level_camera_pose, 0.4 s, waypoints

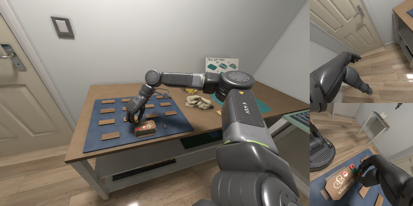R -50 395 353, 1 100 0, -76 0 -65, 10, tips 14 35 124, 24 59 125, 6 60 125, -10 41 57, -22 41 52. L -554 182 -104, 0 100 0, 61 0 -80, 96, tips 15 12 123, 21 -106 124, 4 -106 125, -13 -107 122, -28 -104 102. Base. Head -38 30. Camera 471, 7 61 79, 99 -11 0
R488599338501600500424500435010t500500500i500500500m500500500r500500500l500500500 L361545224500600500561500420096t500500500i500500500m500500500r500500500l500500500 B500500500 E500500

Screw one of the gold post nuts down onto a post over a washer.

R488599338500600500400500503000t501509497i499494498m500495498r500501499
